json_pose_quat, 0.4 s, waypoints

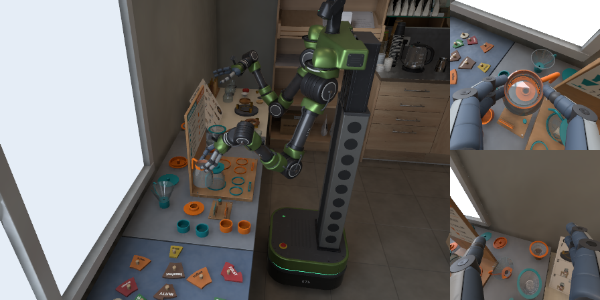R 597 -219 397, 85 40 -34, 42 -91 0, 126, tips 0 -75 146, 12 74 147, -12 74 147. L 543 465 260, 64 28 -71, 39 -92 -1, 54, tips 0 35 145, 12 -35 146, -12 -37 147. Base. Camera 248 1663 1075, 14 -84 -52, -99 -16 -1
{"right": {"position": [0.597, -0.219, 0.397], "rotation": [0.123, -0.800, -0.177, -0.560], "gripper": 0.126, "thumb": [0.000, -0.075, 0.146], "index": [0.012, 0.074, 0.147], "middle": [-0.012, 0.074, 0.147]}, "left": {"position": [0.543, 0.465, 0.260], "rotation": [0.081, -0.907, -0.180, -0.371], "gripper": 0.054, "thumb": [0.000, 0.035, 0.145], "index": [0.012, -0.035, 0.146], "middle": [-0.012, -0.037, 0.147]}, "base": [0.000, 0.000, 0.000]}

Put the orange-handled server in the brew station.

{"right": {"rotation": [0.124, -0.799, -0.176, -0.561]}, "left": {"position": [0.522, 0.303, 0.276], "rotation": [0.025, -0.924, -0.043, -0.378], "gripper": 0.040, "thumb": [0.000, 0.012, 0.139], "index": [0.012, -0.015, 0.142], "middle": [-0.012, -0.015, 0.142]}}
